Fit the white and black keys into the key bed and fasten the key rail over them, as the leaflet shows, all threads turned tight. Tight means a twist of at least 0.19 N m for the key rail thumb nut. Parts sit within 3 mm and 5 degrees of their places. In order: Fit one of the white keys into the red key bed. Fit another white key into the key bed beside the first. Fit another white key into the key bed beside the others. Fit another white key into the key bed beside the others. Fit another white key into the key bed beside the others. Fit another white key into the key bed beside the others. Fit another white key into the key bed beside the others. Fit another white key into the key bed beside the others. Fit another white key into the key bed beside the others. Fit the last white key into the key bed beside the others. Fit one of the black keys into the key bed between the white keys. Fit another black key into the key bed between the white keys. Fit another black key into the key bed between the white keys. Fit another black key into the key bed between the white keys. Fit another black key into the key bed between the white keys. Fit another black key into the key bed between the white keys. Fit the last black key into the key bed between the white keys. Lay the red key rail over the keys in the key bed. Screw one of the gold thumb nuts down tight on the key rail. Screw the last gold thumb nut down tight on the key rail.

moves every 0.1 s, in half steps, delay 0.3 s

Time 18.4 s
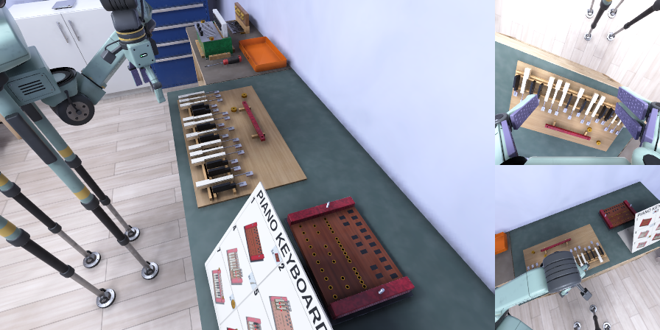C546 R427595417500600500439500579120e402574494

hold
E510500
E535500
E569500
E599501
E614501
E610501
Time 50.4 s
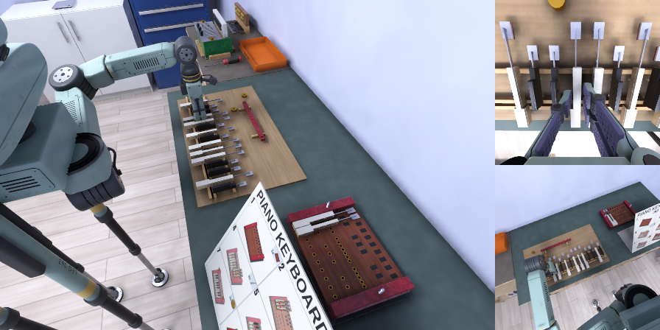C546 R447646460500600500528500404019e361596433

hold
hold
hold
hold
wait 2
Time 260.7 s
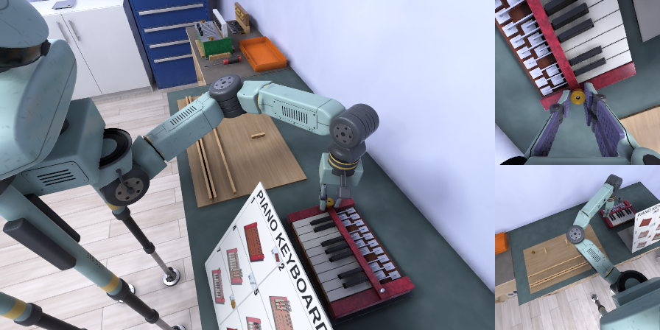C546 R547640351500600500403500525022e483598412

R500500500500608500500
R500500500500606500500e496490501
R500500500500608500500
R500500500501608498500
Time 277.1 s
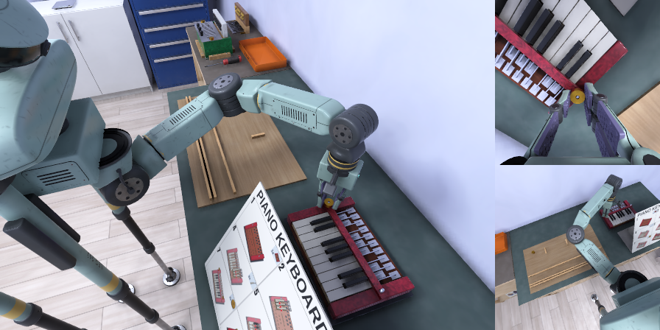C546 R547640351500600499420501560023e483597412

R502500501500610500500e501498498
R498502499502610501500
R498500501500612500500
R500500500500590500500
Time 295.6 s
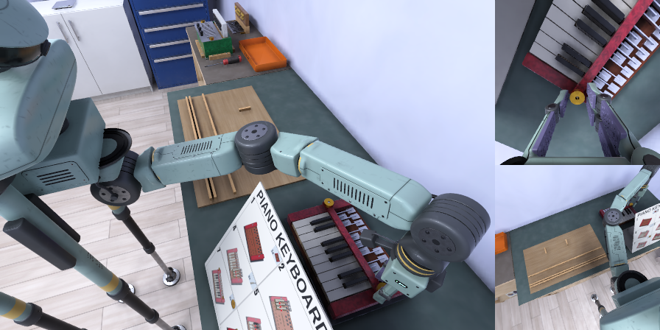C546 R563640296500600500563500577032e502599359

R500500500500390500500
R500498500500392500500
R500498500500390500500
R501500502500388500500
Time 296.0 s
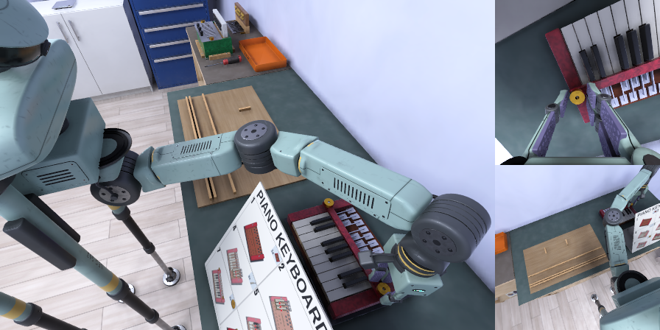C546 R563640296500600500501500600032e502598359

R501500502501390498500
R500500500501392498500
R498500499500392500500
R499500502500390500500e499502502
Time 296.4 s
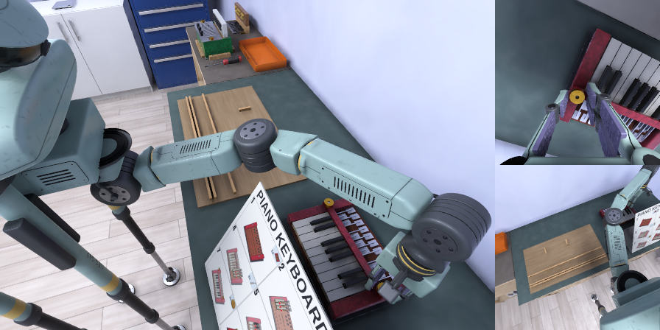C546 R563640296500600500429500571032e501597359

R501500502500390500500
R500500500500388500500
R500500500500390500500
R498500499500390500500
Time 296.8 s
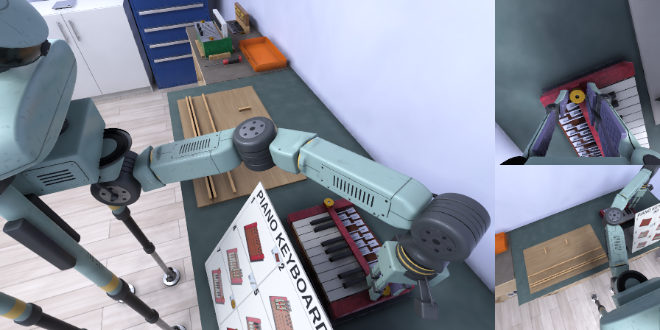C546 R563640296500600500400500501032e501596359

R500500500500392500500
R500500500500388500500
R500500500500388500500
R498500499501390498500
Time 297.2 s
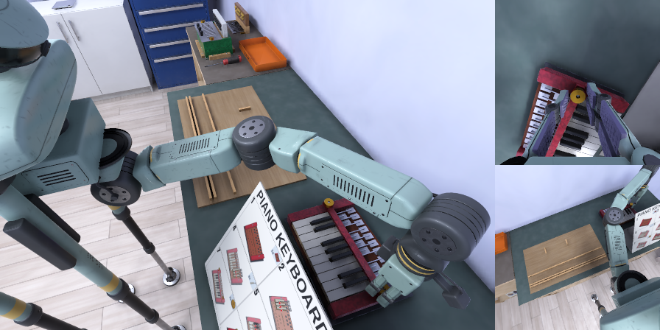C546 R563640296500600500428500431032e501596359

R498500499500392500500
R500500500500392500500
R500500500500390500500
R500498500500390500500
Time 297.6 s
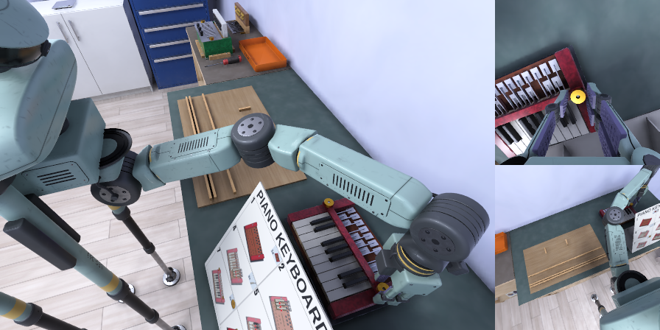C546 R563640296500600500499500400032e500594360

R500500500500392500500
R500500500500392500500
R499500498500388500500
R500500500500392500500
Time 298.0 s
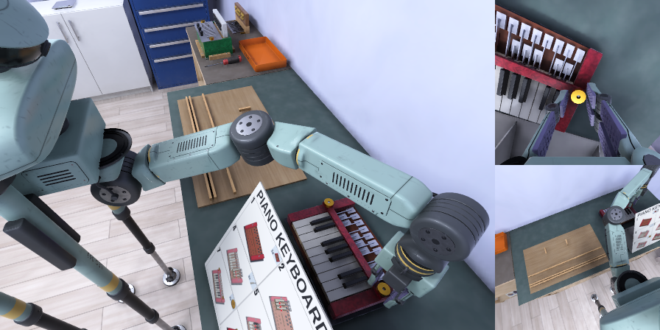C546 R563640296500600500570500428032e500592360

R501500498500392500500
R502500501500390500500
R500500500500416500500
R500500500500456500500
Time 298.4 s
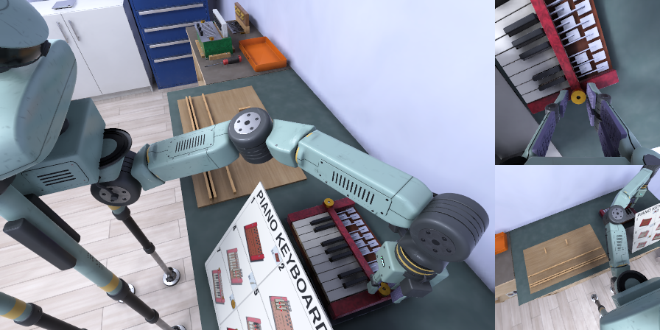C546 R563640296500600500600500499032e499590359

hold
hold
hold
R500500500500500500486
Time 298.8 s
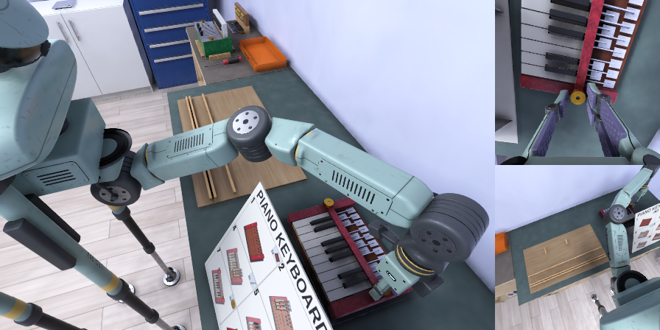C546 R563640296500600500589500546032e499589359

hold
hold
hold
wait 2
R500500500500524500500
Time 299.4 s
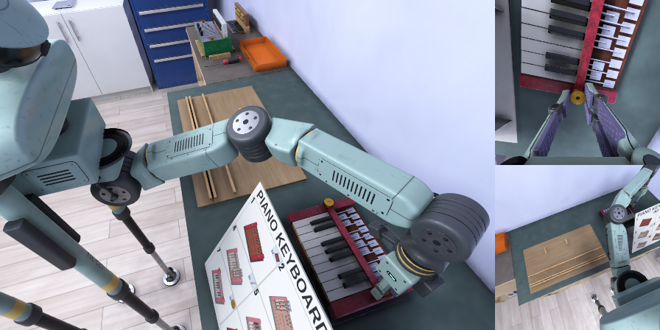C546 R563640296500600500589500546023e499589359

R500500500500566500500
R500500500500596500500
R498500499500608500500
R498500499500608500500
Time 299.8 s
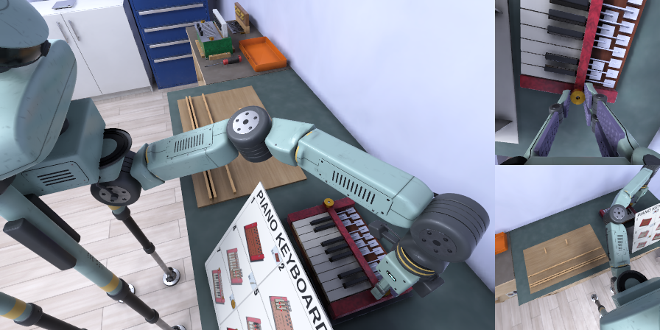C546 R563640296500600500591500541022e499589359

R498500499500608500500
R498500499500610500500
R498500501500610500500
R498500501499610502500
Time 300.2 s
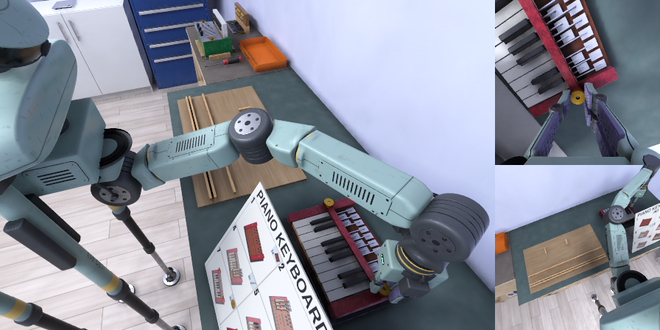C546 R563640296500600500596500471022e499591359

R498500501499608502500
R498500501499608502500
R498500501500608500500
R498500501500610500500
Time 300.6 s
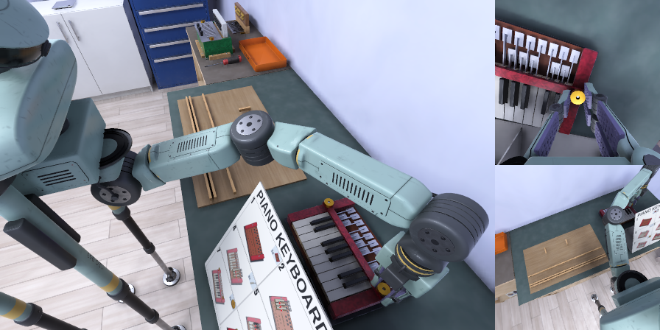C546 R563640296500600500546500411022e500593360

R498500501502610501500
R498500501501610502500
R498500501501610502500
R498500501502610501500
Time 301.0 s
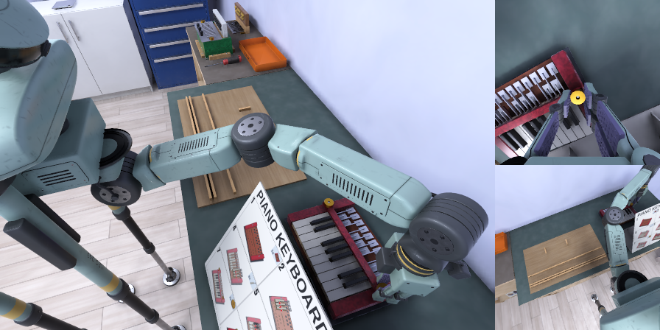C546 R563640296501600500471500404022e501594360

R499500502500610500500
R499500502500610500500
R499500502502610501500
R499500502502610501500
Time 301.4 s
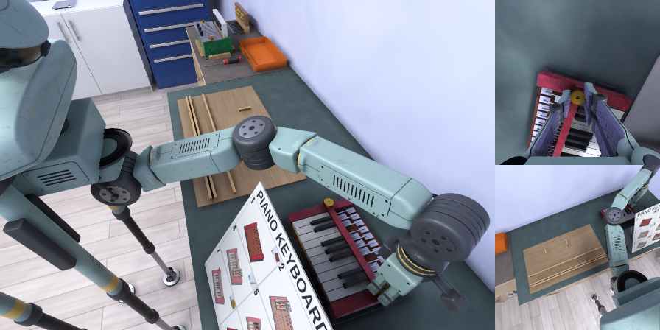C546 R563640296500600500412500453022e501596360

R499500502500610500500
R499500502500608500500
R499500502502610501500
R499500502502612501500
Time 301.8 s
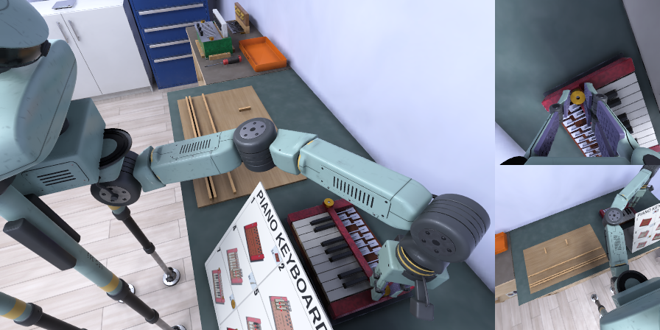C546 R563640296500600500405500531022e501597359

R499500502500610500500
R499500502500608500500
R499500502500610500500
R500500500500608500500
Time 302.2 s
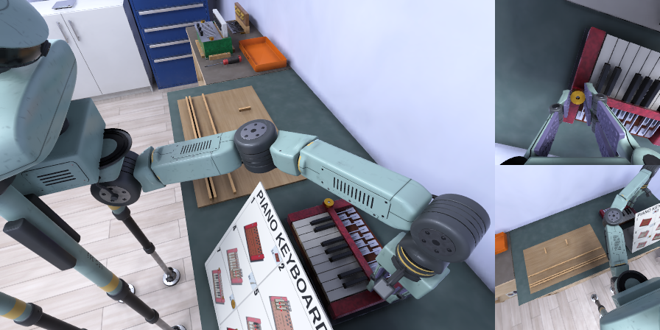C546 R563640296500600500454500589022e502598359

R500500500500610500500
R500500500500586500500
R500500500500546500500
hold
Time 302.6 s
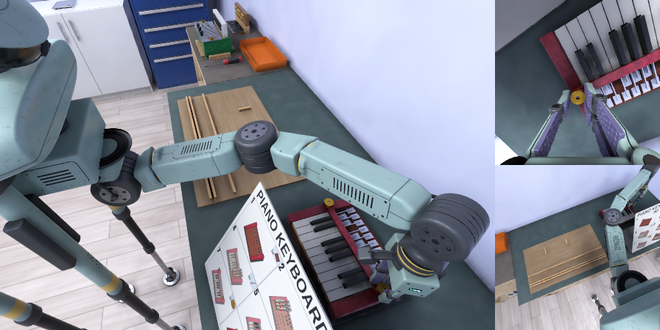C546 R563640296500600500530500595022e502599359

hold
hold
R500500500500500500510
R500500500500500500509
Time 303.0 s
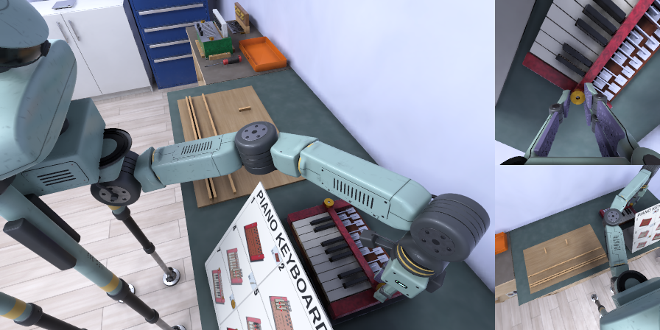C546 R563640296500600500564500577022e502599359

hold
hold
R500500500500476500500
R500500500500434500500
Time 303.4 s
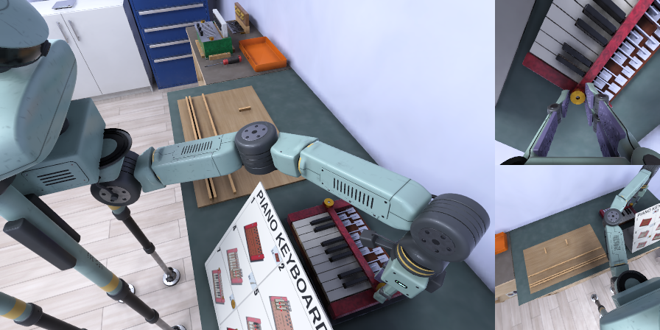C546 R563640296500600500564500577030e502599359

R500500500500404500500
R502500501500392500500
R502500501500388500500
R500500500500390500500
